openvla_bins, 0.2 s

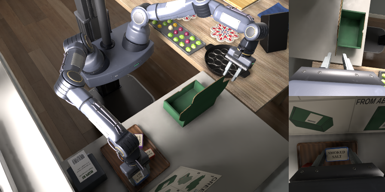R -16 338 995, 21 74 64, -76 53 -37, 70. L 388 -93 1079, -23 72 65, -65 -62 45, 35. Base. Camera 1034, -1 -58 -82

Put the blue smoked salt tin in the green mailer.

129 128 128 130 128 128 124 128 128 128 128 128 128 82 128 128 128
